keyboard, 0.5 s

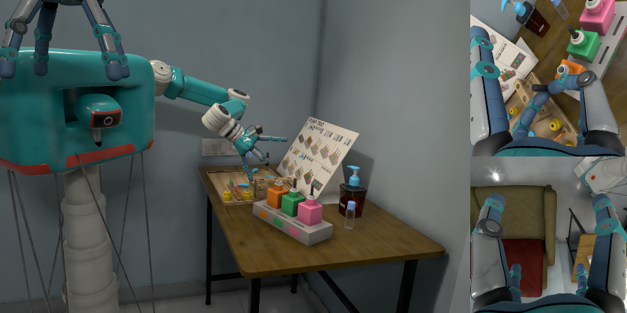R -193 6 409, 0 100 0, 54 0 84, 126, tips 0 -73 123, 72 0 123, 0 72 123, -72 0 123. L 113 281 1021, 77 63 8, 9 2 -100, 3, tips 0 8 110, 87 0 116, 0 -8 111, -79 0 120. Base. Camera 1222, 1 26 97, 100 -3 0

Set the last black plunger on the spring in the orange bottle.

L> d15 f25 s1 l1 x3
